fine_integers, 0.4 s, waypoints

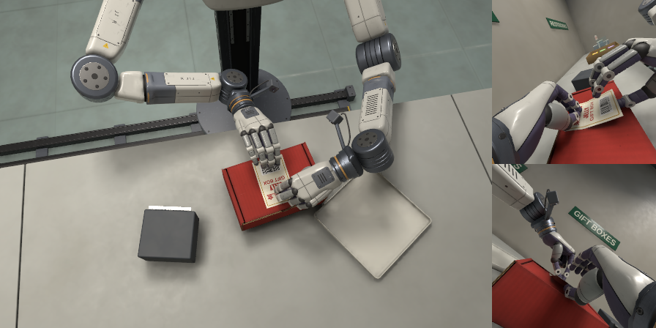R 571 -29 109, 87 14 -47, 45 16 88, 32, tips 16 21 123, 21 68 125, 4 68 126, -12 68 121, -28 71 110. L 645 -18 87, -4 -52 -85, -40 79 -46, 0, tips 16 -43 122, 23 -51 125, 6 -50 124, -11 -43 56, -22 -42 51. Base. Camera 873 -140 883, -36 6 -93, 18 98 -1
57117,-2902,10873,13657,17507,9693,3170,1583,2133,12277,2100,6785,12516,383,6819,12562,-1205,6826,12146,-2758,7070,10953,64542,-1826,8677,5790,-28288,7836,0,1566,-4333,12243,2333,-5082,12536,607,-4969,12397,-1059,-4311,5614,-2220,-4169,5137,0,0,0

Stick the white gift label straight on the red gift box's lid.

57088,-3003,10733,13658,17591,9642,3090,1309,2251,12447,2088,6754,12575,380,6811,12565,-1201,6819,12127,-2762,7090,10954,64632,-1754,7901,5838,-28251,7702,0,1606,-4976,11997,2189,-4537,12330,562,-4524,12222,-1077,-4332,5578,-2180,-4168,5140,1,-5,0
